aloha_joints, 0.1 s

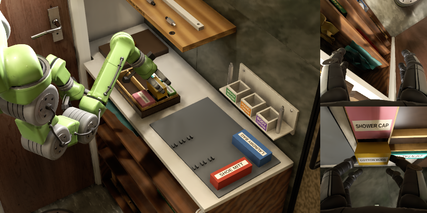R joints -34 9 40 70 128 110 82, 600 68 902, 55 2 -84, -4 100 0, 71, tips 18 -44 147, 18 43 147, -18 39 146, -18 -37 146. L joints 1 -45 30 122 148 102 106, 349 205 771, 37 1 -93, -70 66 -27, 126, tips 18 74 147, 18 -74 147, -18 -74 147, -18 74 147. Torso joints 658. Base. Camera -105 -1255 2152, 35 65 -68, 88 -48 -1
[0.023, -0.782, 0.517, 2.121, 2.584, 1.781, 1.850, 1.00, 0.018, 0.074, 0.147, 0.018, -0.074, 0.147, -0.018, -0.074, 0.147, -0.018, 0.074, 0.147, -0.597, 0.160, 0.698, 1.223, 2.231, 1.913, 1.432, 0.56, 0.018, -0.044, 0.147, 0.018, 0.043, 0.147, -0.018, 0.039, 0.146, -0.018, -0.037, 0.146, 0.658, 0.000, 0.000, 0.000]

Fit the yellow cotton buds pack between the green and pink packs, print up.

[0.022, -0.782, 0.517, 2.121, 2.584, 1.781, 1.851, 1.00, 0.018, 0.074, 0.147, 0.018, -0.074, 0.147, -0.018, -0.074, 0.147, -0.018, 0.074, 0.147, -0.598, 0.156, 0.684, 1.225, 2.242, 1.892, 1.447, 0.44, 0.018, -0.039, 0.147, 0.018, 0.035, 0.146, -0.018, 0.036, 0.146, -0.018, -0.035, 0.147, 0.658, 0.000, 0.000, 0.000]
